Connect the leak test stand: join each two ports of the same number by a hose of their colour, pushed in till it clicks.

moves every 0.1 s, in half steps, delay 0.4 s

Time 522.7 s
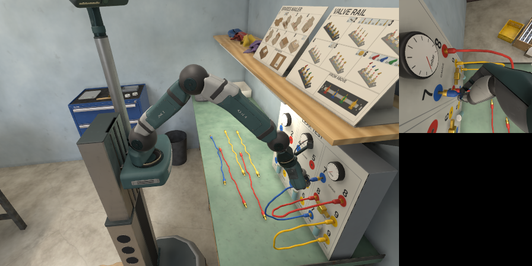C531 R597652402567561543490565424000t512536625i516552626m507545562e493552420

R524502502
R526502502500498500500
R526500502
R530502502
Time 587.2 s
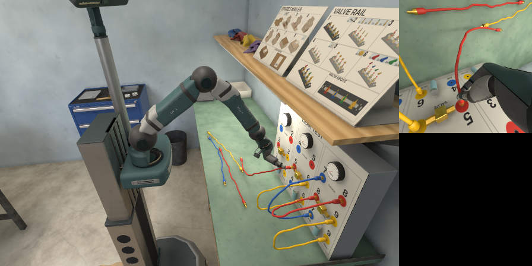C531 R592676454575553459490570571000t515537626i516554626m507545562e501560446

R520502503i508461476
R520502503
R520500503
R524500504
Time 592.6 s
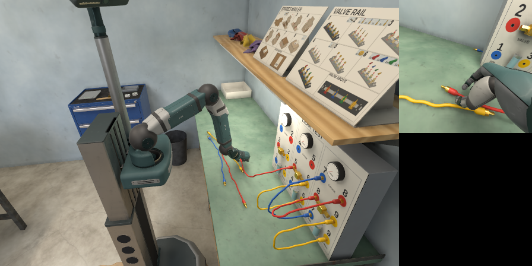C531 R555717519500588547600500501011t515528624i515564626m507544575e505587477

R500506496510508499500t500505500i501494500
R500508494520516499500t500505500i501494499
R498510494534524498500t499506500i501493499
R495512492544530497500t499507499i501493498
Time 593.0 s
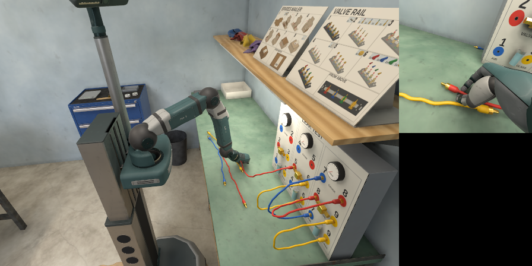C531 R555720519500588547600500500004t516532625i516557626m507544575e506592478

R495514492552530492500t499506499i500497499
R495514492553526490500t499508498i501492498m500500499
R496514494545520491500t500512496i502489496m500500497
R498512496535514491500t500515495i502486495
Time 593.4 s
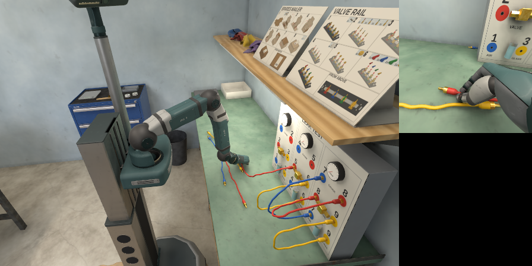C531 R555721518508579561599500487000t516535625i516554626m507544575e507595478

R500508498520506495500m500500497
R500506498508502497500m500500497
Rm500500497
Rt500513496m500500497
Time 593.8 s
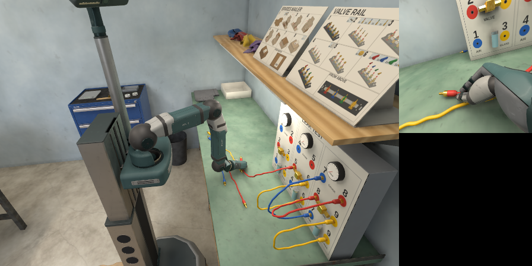C531 R555721518522556579596501472000t516536625i516554626m507544574e508607478

Rt500514496m500500497
Rm500500497
Rm500500497
R502496498t501523491i504476490m500500497
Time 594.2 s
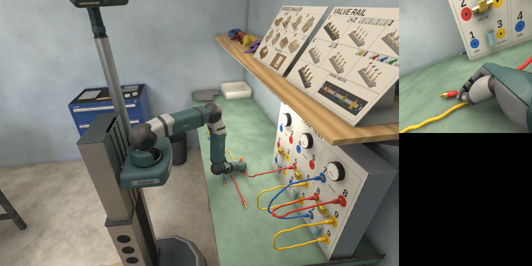C531 R555721518526548583595502469000t516536625i516554626m507544569e509611479

R502480498t503535483i507464481
R503454488502504502500t504537481i508462479
R502426474505508508500t502531486i505469485m500501498
R505410454507514516500t501524491i504477490
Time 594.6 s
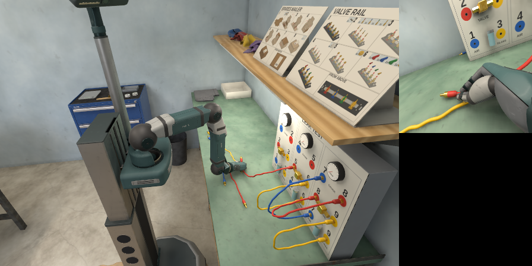C531 R555721518526548583595502469000t516536625i516554626m507544565e509611479

R509412433509520519500
R510422417512526521500t502528488i505473487
R511432407512530523500t502531486i506469484
R511436403512530523500t503534483i507465481
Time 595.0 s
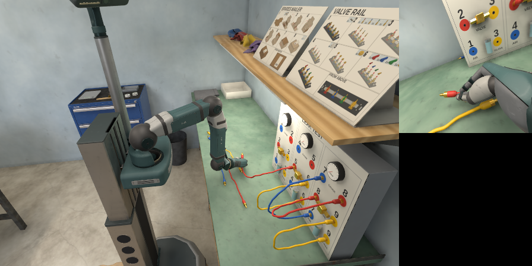C531 R555710514528548583594506466000t516536626i517553626m507545563e509602477

R511438399512532521500t504538481i508462478
R509440399514534521500t505541478i509459475
R509442397514534521500
R511440397513536519500
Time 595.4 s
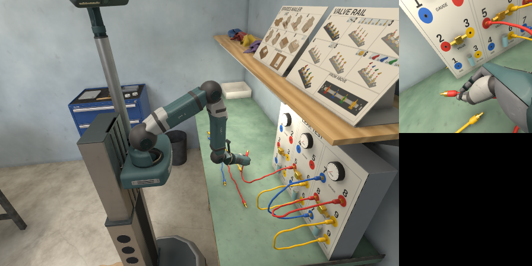C531 R558694497536547581583523450000t516536625i516554626m507545562e508581467

R511440397513536519500
R513440399513536519500
R517440401515538519500
R521440400515538517500
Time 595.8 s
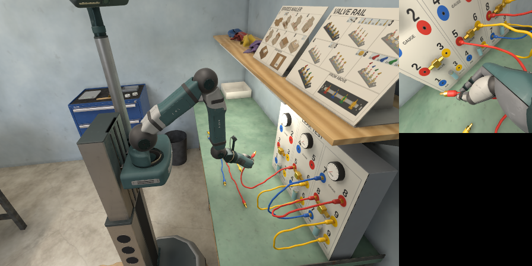C531 R559683479546545576568538437000t516536625i516554626m507545562e503564453

R527440400515538517500
R537442403513536517500
R547446406515536515500
R558452412515534515500
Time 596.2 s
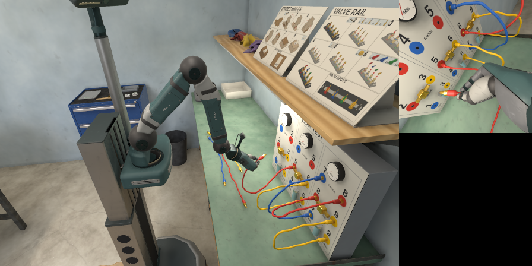C531 R563668456560545566540554426000t516537625i516554626m507545562e492550441

R570462417513532513500
R573472431511524511500
R570486447506516506500
R556494464
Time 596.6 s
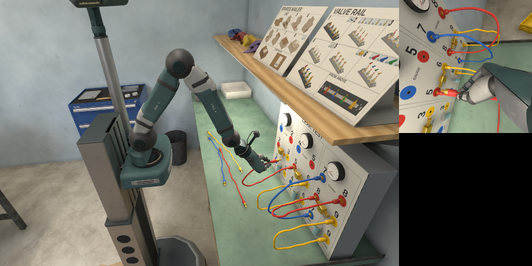C531 R570658439570546555517564425000t516537625i516554626m507545562e482541433

R536498477500504500500
R519500487t503535483i507465481
R508502493t502528488i505471486m500500499
Rt501521492i504478491
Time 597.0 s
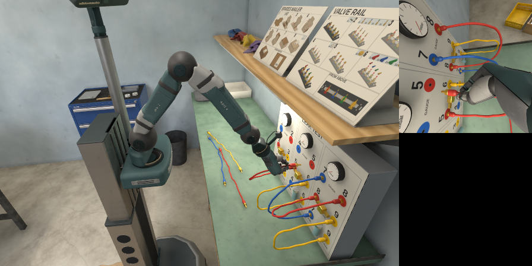C531 R586651424575547546499571429000t516537625i516554626m507545562e484543429

hold
hold
Rt501522492m500500501
hold
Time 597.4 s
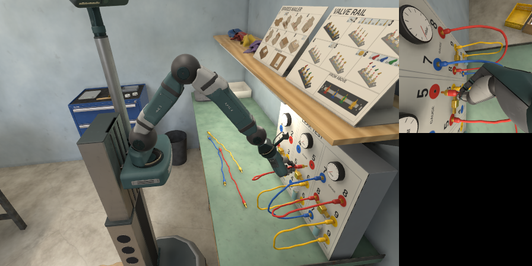C531 R589651422576547545498571429000t516536625i517554626m507545562e487545428

hold
hold
hold
hold
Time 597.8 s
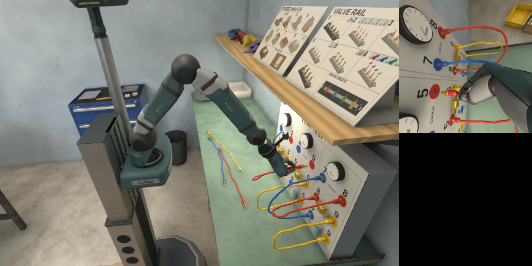C531 R589651422576547545498571429000t516536625i516554626m507545562e487545428

hold
R504502500500500494500
R508502499499500488500
R510504499499500484500
R510506499497500482500
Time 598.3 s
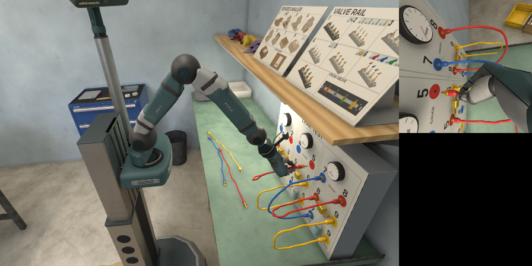C531 R589651422576547545498571429000t516536625i516554626m507545562e487545428

R510504499499500488500
R508502499500500494500
hold
hold
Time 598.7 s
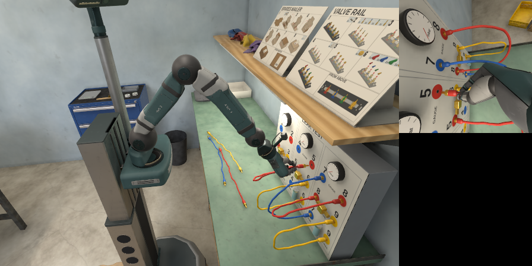C531 R591651422579542544502570429000t516536625i516554626m507545562e487546428

hold
hold
hold
hold
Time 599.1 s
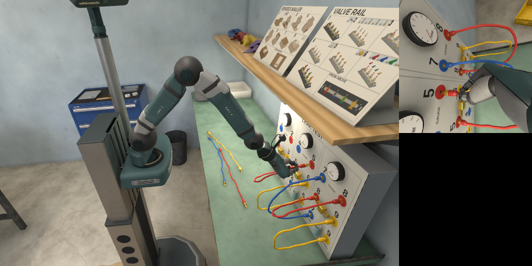C531 R592651422581538544507569428000t516536625i516554626m507545562e489547428

hold
hold
R502504498
R504504498
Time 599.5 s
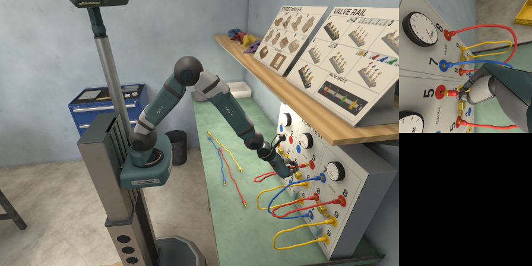C531 R592651422581538544507569428000t516536625i516554626m507545562e489547428

R508504497
R510502499
R510500501
R508498503
R510498503
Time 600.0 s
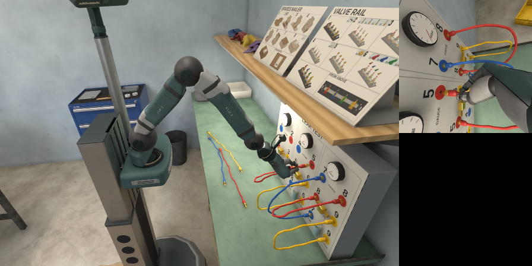C531 R593651421581538544507569428000t516536625i516554626m507545562e489547428

R516496505500498500500
R520498505t502526489i505474488
R524500502t502529487i506470485
R528502500t503533485i507467483
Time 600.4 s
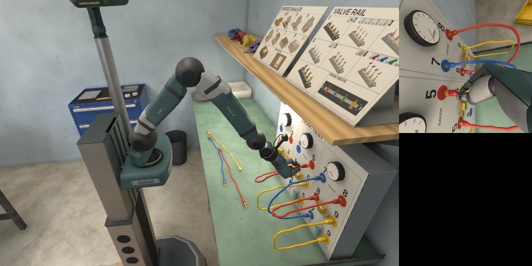C531 R595651422581538544507569428000t516536625i516554626m507545562e490548428

R530502500t504536482i508464480
R528500502t504539480i508461477
R530500502t505541478i509459475
R530502502t504537482i508463479
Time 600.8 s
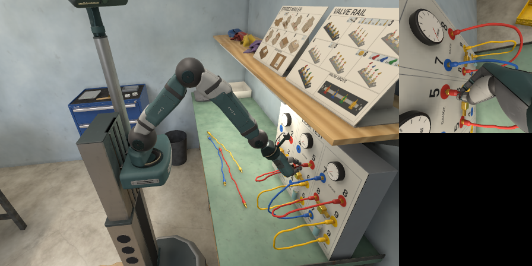C531 R597650422581538545507569428000t516536625i516554626m507545562e491548428

Rt503532485i507467483m500500501
hold
Rt503533484i507466482m500499502
Rt503534484
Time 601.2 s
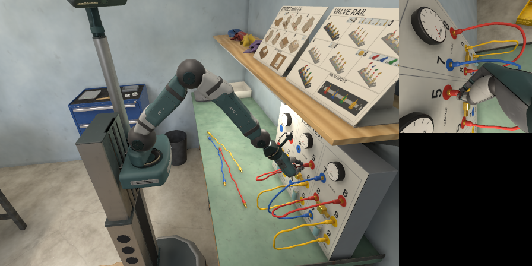C531 R598650422580539545507569428000t516536625i516554626m507545562e492549428

Rt503535483i507465481
Rt504536483i508464480
R520500501t503532485i506468483
R512500501t501514494i503487494m500500504
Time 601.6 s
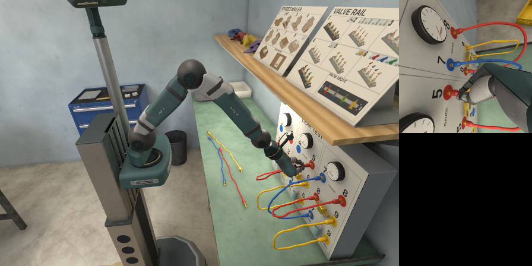C531 R599650422580539545507569428000t516536625i516554626m507545563e492550428

R506500498t499493498i499511499m500499507
R500498496t499485499i499518499m499499509
R483492489500502498500t499481500i498520499m499500506
R459488481500504500500t500488501i499512500m500500502
R428480473494502500500t500496500i499503500m500500501
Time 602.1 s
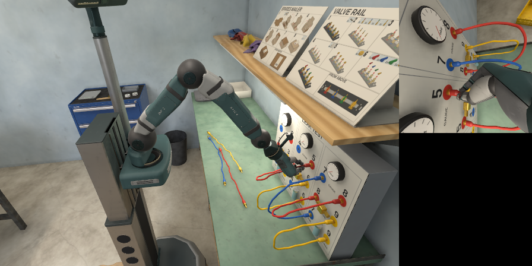C531 R598650422580539545507569428000t516537625i516554626m507544565e492549428

R401476465484494503500i500499500
R381478466476486506500t500501500
R370486475471480508500
R371504495469474508500
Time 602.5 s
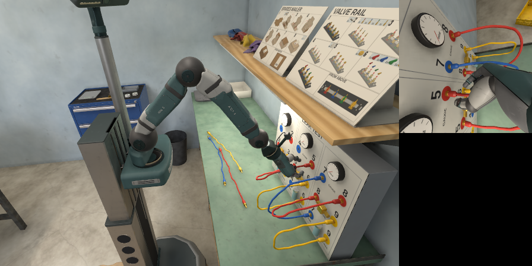C531 R595648420581538544506569428023t515521624i515574625m506543574e489547427

R379526519469468508500
R403548549469462508500
R435568575469452508500
R463580593468446506500
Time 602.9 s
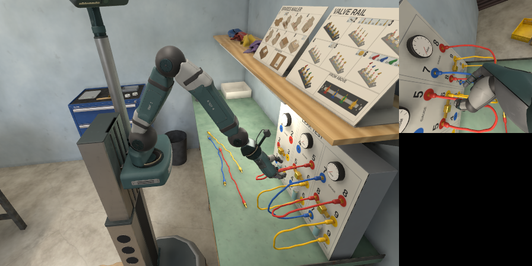C531 R572644414577547544511558419022t515521624i515573625m506543574e473537427

R477586602470444506500
R477584604470442504500
R471584604470440502500
R465584603470440500500
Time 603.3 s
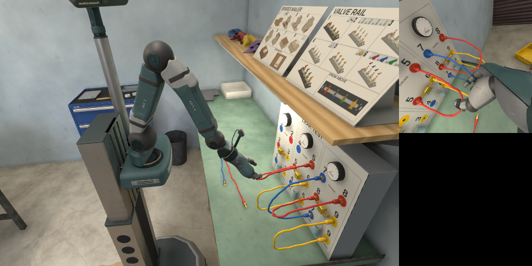C531 R551652423561561550531540414022t515521624i515573625m506543574e467534428

R459586601470440500500
R449584598470440498500
R441582594472440496500
R432582587472440496500
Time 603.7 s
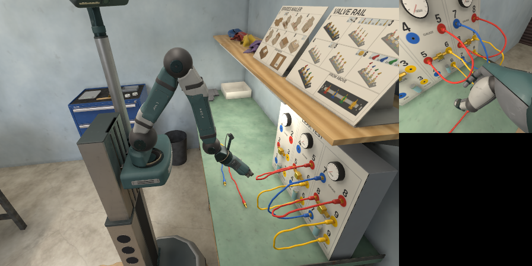C531 R545670443537575555563523426022t515521624i515573625m506543574e482542434

R427584577471440494500
R432580561475448494500
R443574542482460495500
R462562527490476497500
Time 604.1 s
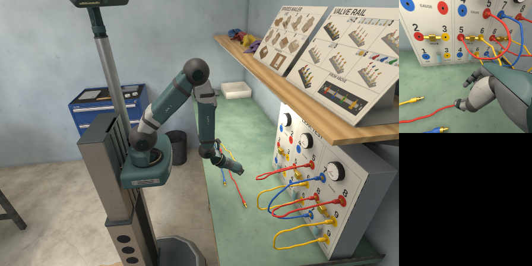C531 R534687461515586549589509456022t515521624i515573625m506543574e496554445

R481546513496488498500
R492528507
hold
hold
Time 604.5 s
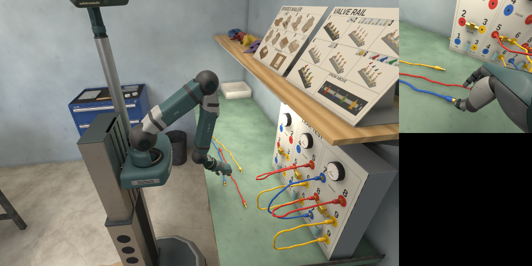C531 R520703473503593536600501490022t515521624i515573625m506543574e505569459

hold
hold
R507506512500498500500t500504500i500496500
R516510523500496500500
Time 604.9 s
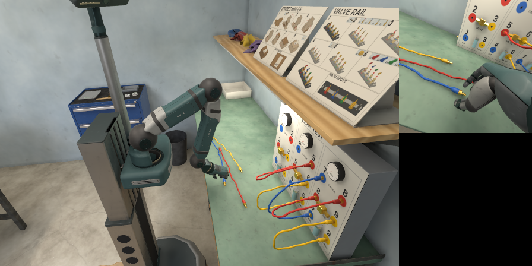C531 R518710475502594534600500496022t515521624i515573625m506543574e507576462

R523518536500492500500t500504500i500496500
R527528542500492500500t500504500i500496500
R523540536500494500500i500496500
R516546525500496500500t500504500i500496500
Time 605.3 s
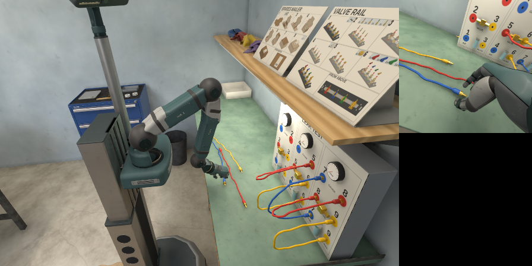C531 R519710476501594534600500497019t515523624i515571625m506543574e507576463

R507540512t500504500i500495500
R502528504t500504500i500495500
R498514500t500504500i500495500
R500506500498498500500t500503500i500495500
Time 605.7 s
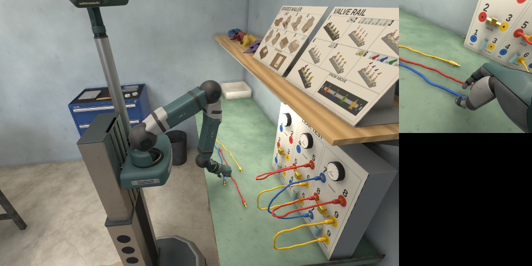C531 R523715483500594534600500501013t515527624i516567625m506543574e507580467

R504504502492490499500t499504500i500495500
R506504504484482497500i500494500
R508506505476470496500t499505500i501494500
R509506507468458494500t499505500i501494500
